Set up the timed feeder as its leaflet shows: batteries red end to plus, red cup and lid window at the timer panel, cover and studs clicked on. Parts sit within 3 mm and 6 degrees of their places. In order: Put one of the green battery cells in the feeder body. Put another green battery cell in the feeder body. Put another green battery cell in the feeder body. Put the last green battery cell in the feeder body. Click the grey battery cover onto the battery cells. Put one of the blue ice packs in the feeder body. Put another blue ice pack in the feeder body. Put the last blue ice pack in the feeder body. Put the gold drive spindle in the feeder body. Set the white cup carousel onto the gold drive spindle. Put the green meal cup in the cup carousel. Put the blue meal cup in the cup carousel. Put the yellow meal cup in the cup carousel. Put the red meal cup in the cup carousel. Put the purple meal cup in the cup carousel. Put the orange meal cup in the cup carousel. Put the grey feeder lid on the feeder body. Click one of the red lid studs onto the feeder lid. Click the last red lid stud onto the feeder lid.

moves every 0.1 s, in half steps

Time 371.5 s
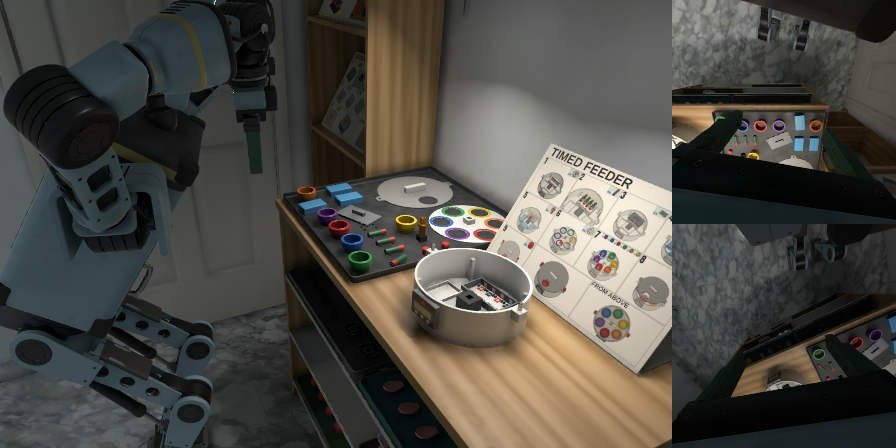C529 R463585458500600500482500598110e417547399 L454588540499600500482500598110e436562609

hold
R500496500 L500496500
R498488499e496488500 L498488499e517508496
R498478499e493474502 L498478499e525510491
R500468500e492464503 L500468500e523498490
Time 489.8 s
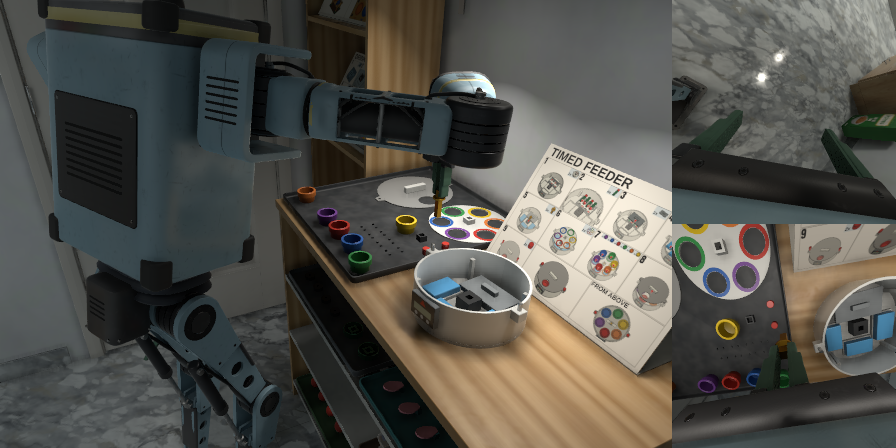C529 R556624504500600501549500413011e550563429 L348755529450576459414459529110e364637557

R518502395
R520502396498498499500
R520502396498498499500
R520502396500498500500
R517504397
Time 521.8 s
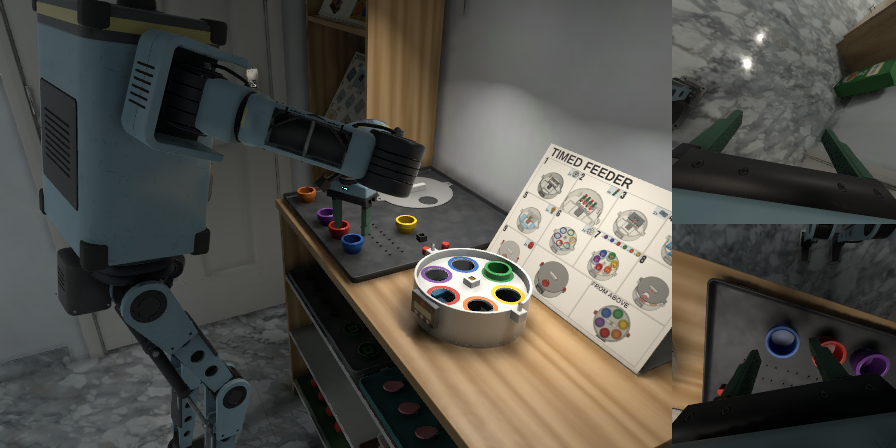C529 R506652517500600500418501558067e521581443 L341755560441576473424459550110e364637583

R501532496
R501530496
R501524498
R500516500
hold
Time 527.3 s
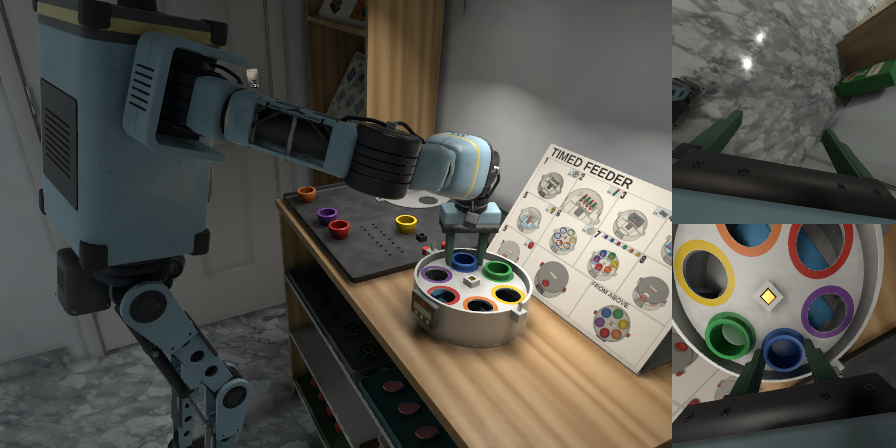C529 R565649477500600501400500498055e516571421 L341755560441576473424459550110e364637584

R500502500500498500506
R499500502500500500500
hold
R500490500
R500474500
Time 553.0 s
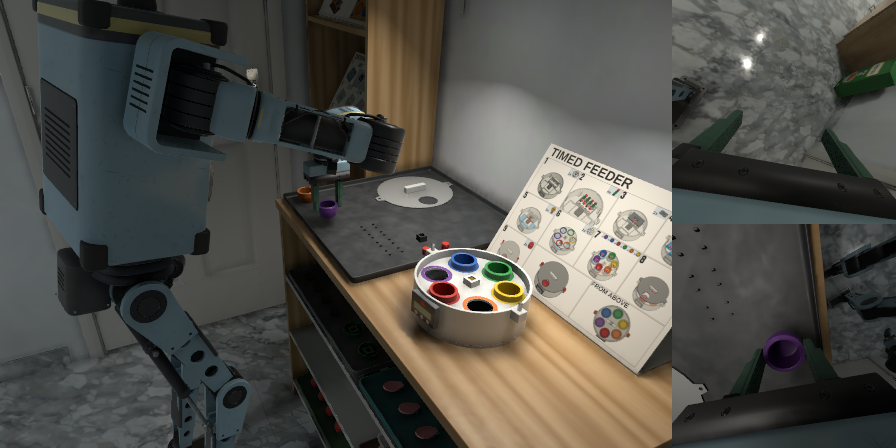C529 R492651552500600500409500458053e519585479 L341755560441576473424459550110e364637583

R514412480499494502500
R525414465499488502500e524448462
R538434446500482500500
R549456429500480500500
R553480420499476502500
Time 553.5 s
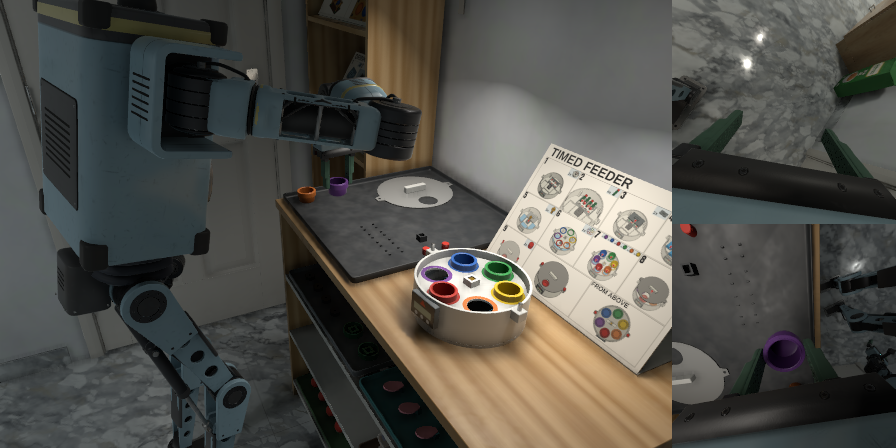C529 R500632540500600501415500447053e524574465 L341755560441576473424459550110e364637583

R556494417499474502500
R557502415500474500500
R559502416500476500500
R558502413498476499500e486478411
R557504415498474499500e482478415
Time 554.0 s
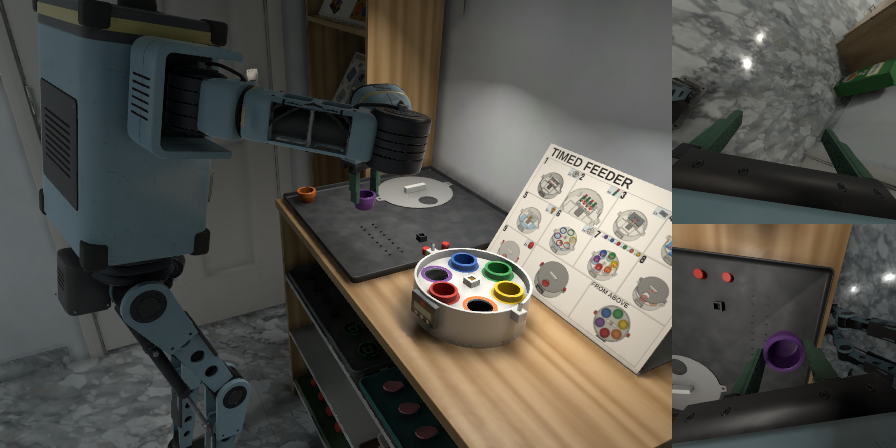C529 R516631517500600500430500429053e523570440 L341755560441576473424459550110e364637583

R559502416500474500500e477482416
R557504415500474500500e475486421
R557502415500474500500e471484426
R557502415500474500500
R557502415500476500500
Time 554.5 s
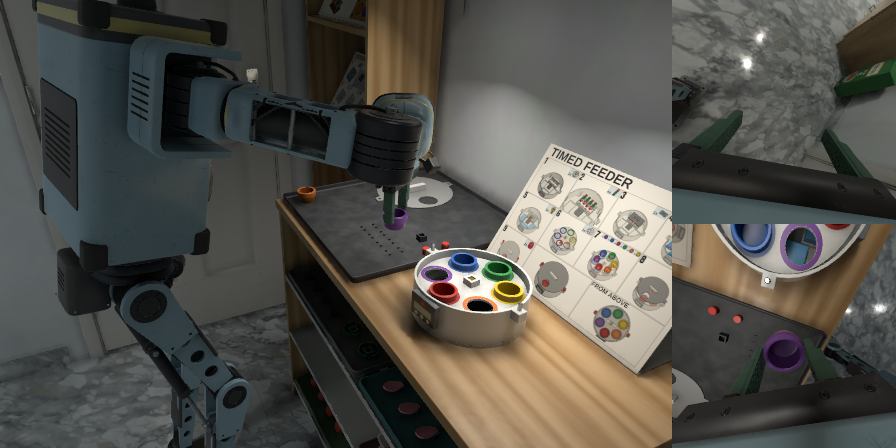C529 R532632494500600500450500414053e516565419 L341755561441576473424459550110e364637583

R557504415498476499500
R556504419500474500500
R553506420500476500500
R546512428500478500500
R539520440500482500500
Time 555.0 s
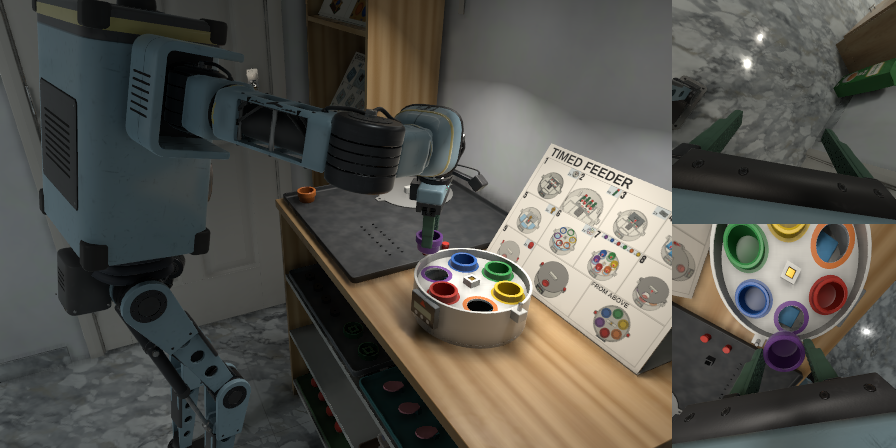C529 R547634473500600500470500405053e508563407 L341755560441576473424459550110e364637583

R522532466498490499500
R508538490
R500534500
R500522500
R500510500
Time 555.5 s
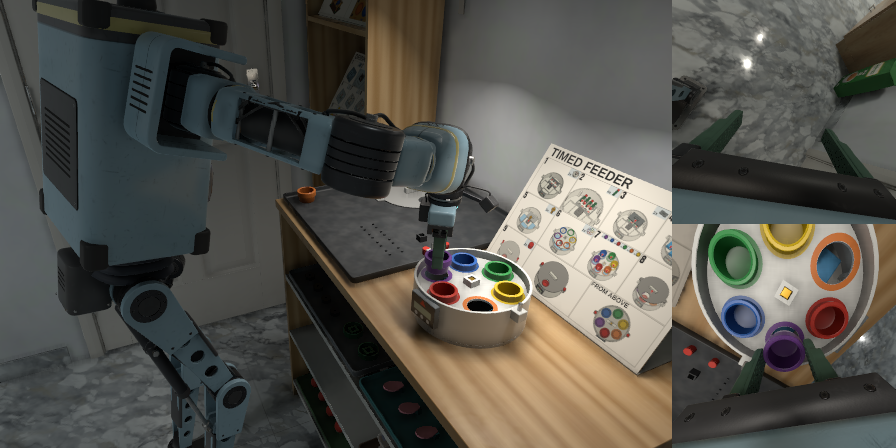C529 R550642469500600499474499403053e508564407 L341755560441576473424459550110e364637583

R500504500
hold
R500500500
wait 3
R500502500502498501500
R498504499502496501500
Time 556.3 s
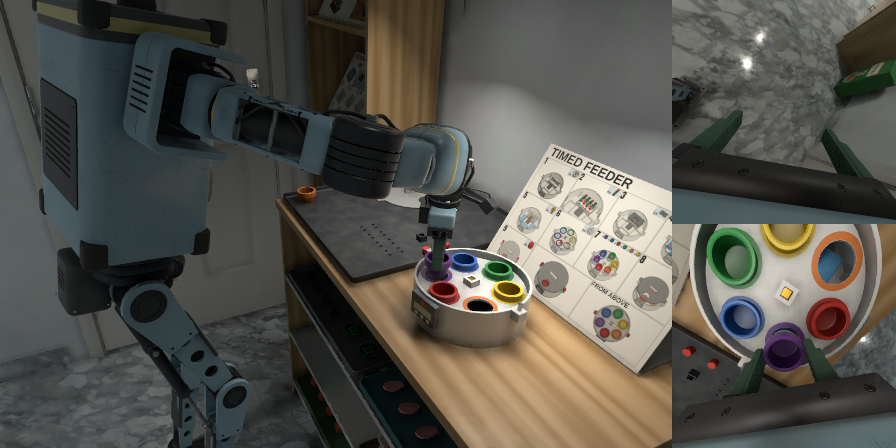C529 R550643469500600500475500403053e508564407 L341755560441576473424459550110e364637583

R499506497
R501508498
R500510500
R500514500
R500516500
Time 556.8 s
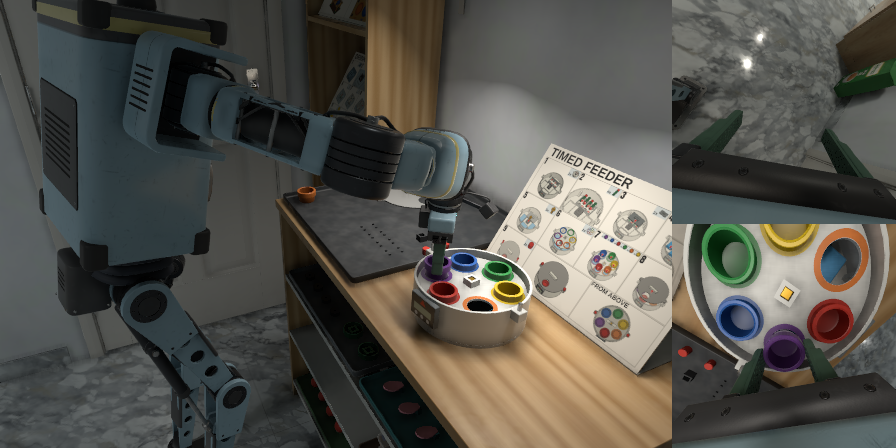C529 R550645468500600500476500403053e508565407 L341755560441576473424459550110e364637583

R500518500
R500516500
R500514500
R500508500
hold
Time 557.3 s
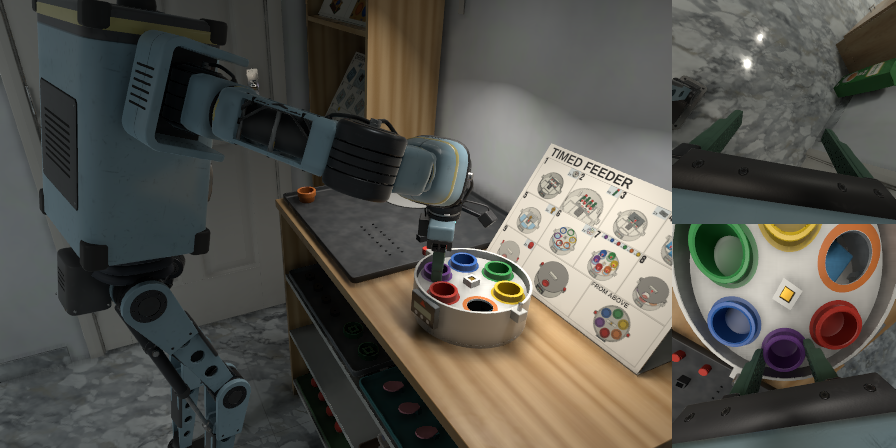C529 R550649468499600500476500403053e509566408 L341755560441576473424459550110e364637583

hold
R500502500500500500510
R500502500500500500506
hold
hold
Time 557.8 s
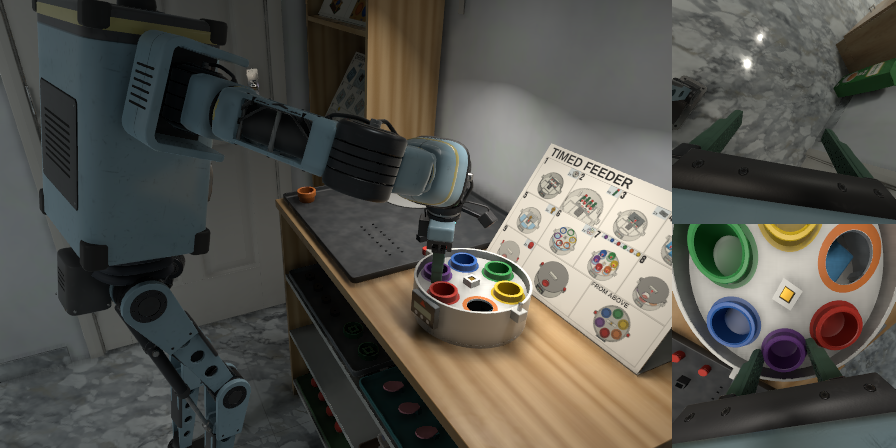C529 R550650468500600500476500403059e509566408 L341755560441576473424459550110e364637583

R500488500
R500472500
R494450509
R487432523500502500500
R473434545500504500500
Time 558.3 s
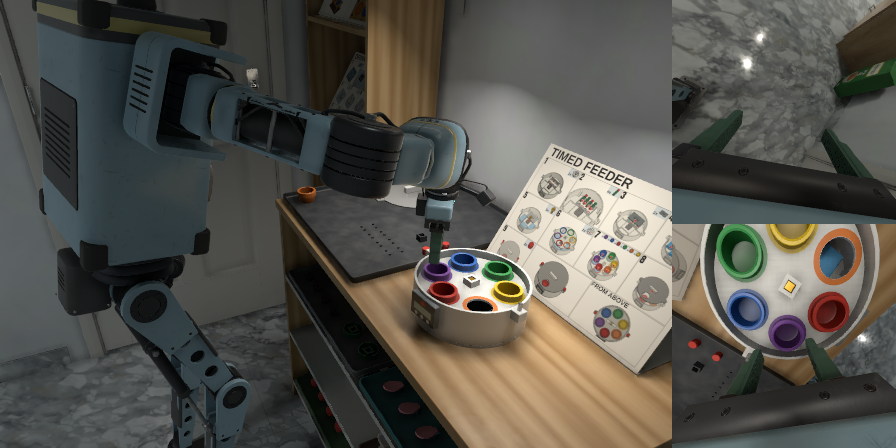C529 R548637471500600501475501403059e508564407 L341755560441576473424459550110e364637583

R459456570500506500500e518496524
R450480588500506500500e531500542
R447494591500508500500e533510552
R444504592499508502503e535518559
R444504592500508500500e534518565
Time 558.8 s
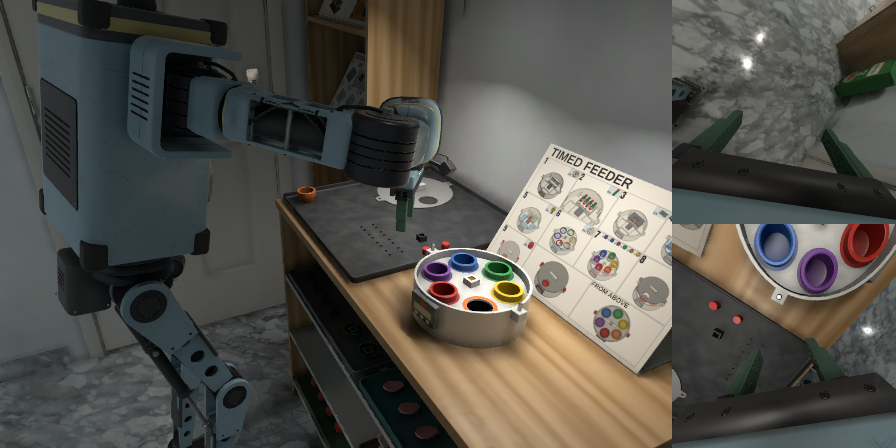C529 R533634495500600500468500405062e515565418 L341755560441576473424459550110e364637583

R446506593500508500500e532518571
R444504594500508500500e530518576
R444504592500508500500e526516581
R445506590500508500500
R447504591502508501500
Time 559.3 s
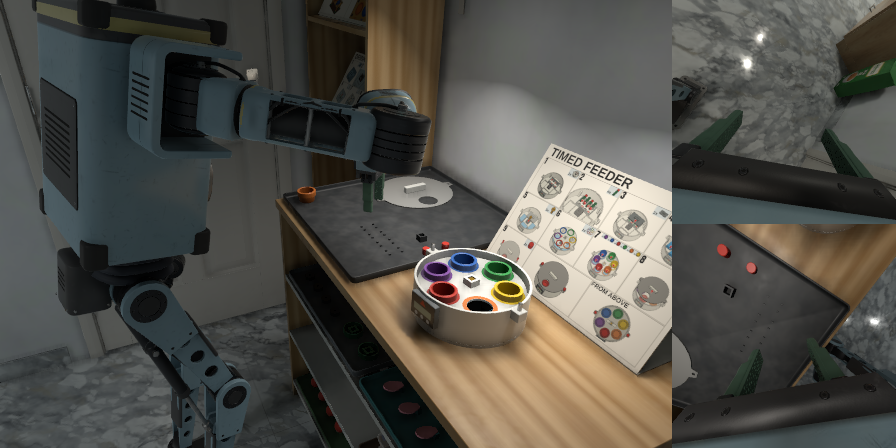C529 R518635519500600500461500408062e523570440 L341755561441576473424459550110e364637583

R445506590502508501500
R444504592500508500503
R444504592500508500500e501512601
R444504592500508500500e495510601
R445504590500508500500e487512598
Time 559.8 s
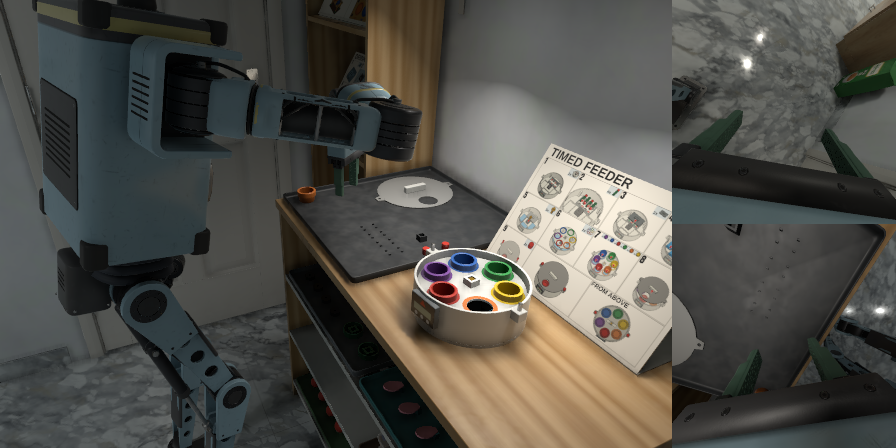C529 R503636544500600500454500411065e524575467 L341755560441576473424459550110e364637583

R444504592500508500500e480512600
R445504590500508500500e473510597
R445504590502506501500e467510594
R444504592502508501500e461508592
R446508588500508500503
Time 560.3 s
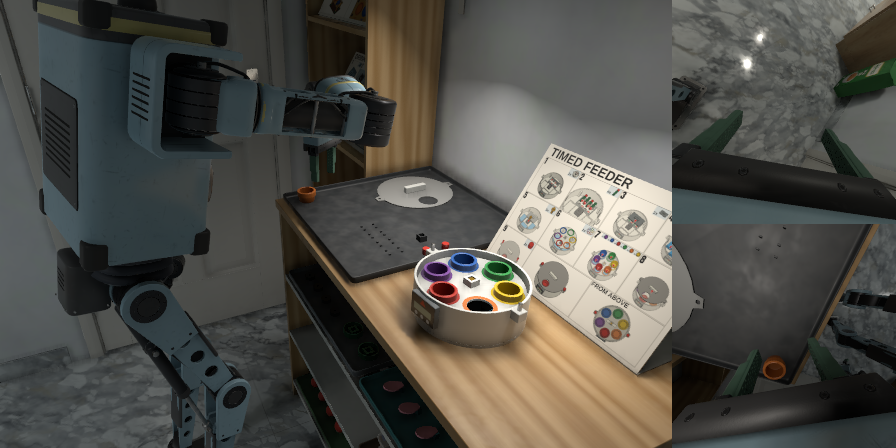C529 R487637569499600500447499415067e516578494 L341755560441576473424459550110e364637583

R447512586501508498500
R450522579503506499500
R459536566502506501500
R471544547500504500500
R483548528501502498500
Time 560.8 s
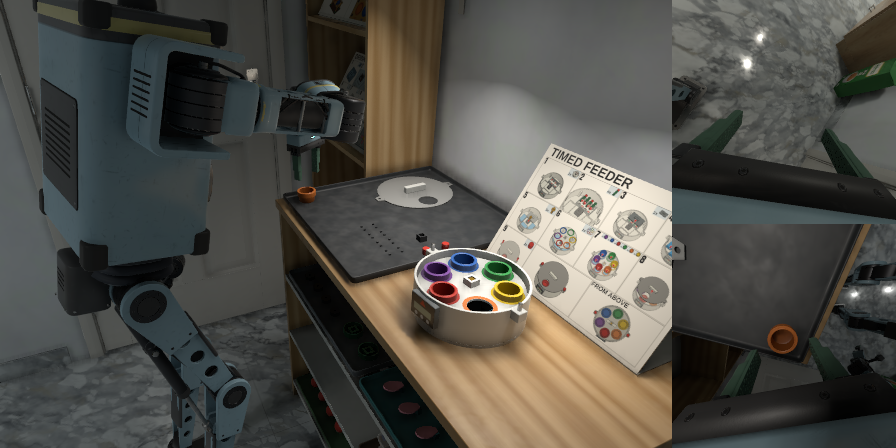C529 R476645587500600500443499418068e501582513 L341755560441576473424459550110e364637583

R492540514
R498530506
R500518500
hold
hold
hold
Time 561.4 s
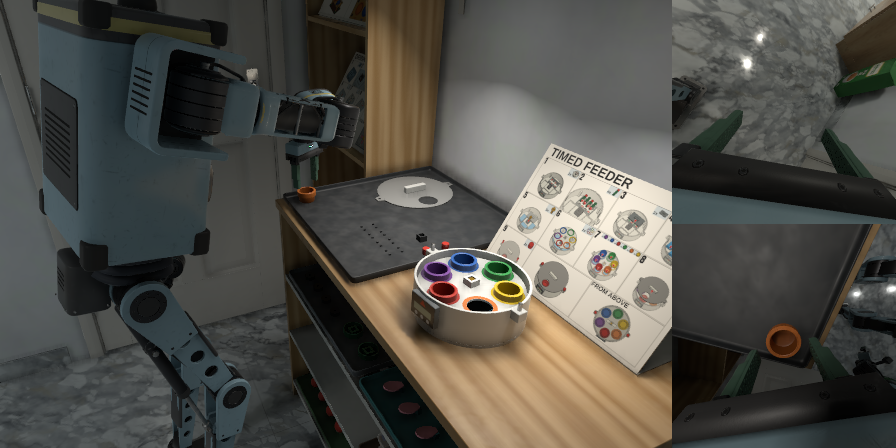C529 R475651588500600500443500418068e498586514 L341755560441576473424459550110e364637583

hold
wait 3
R502512501
R503524499
R501532498
R500528500
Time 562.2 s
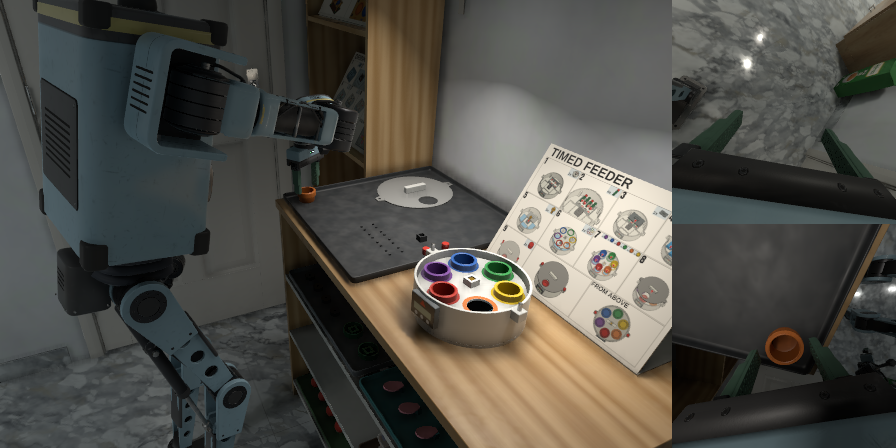C529 R476656588500600500443500418068e498588514 L341755560441576473424459550110e364637583

R500524500
R500516500500500500500
hold
hold
R500500500500500500480
